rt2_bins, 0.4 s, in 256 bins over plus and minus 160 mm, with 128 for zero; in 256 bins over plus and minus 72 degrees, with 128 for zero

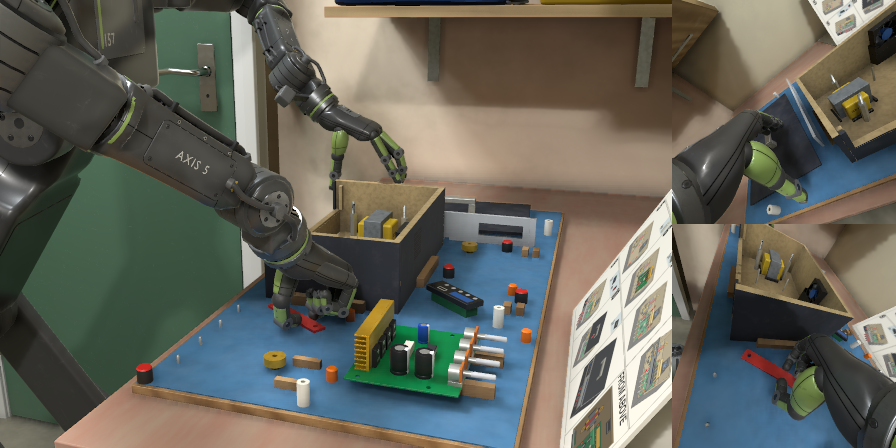R 381 -193 9, -13 12 -98, 68 74 0, 5, tips 18 32 107, 18 60 108, 7 44 68, -10 40 60, -21 40 55. L 420 237 90, 17 -4 -99, -97 17 -17, 96, tips 15 12 123, 21 -106 124, 4 -106 125, -13 -107 122, -28 -104 102. Base. Camera 517 -1015 390, -11 95 -29, 99 12 -1

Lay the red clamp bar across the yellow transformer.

0 127 126 128 127 128 134 255 128 128 128 128 128 128 128 128 125 128 129 127 128 129 126 128 128 128 128 128 128 0 128 128 128 128 128 128 128 128 128 128 128 128 128 128 128 128 128 128
